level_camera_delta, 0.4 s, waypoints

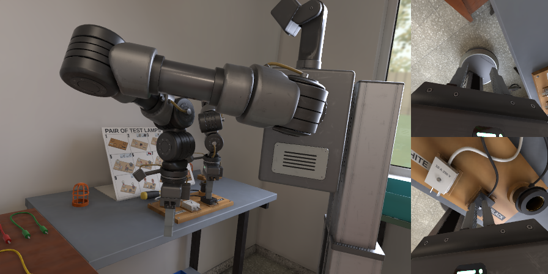R 44 353 1043, 0 100 0, -14 0 99, 13. L -63 320 676, 0 100 0, -3 0 100, 50. Base. Camera 403, 1 12 99, 100 -9 0

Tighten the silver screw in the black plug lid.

R502499498500393500500 L500500500500500500500 B500500500
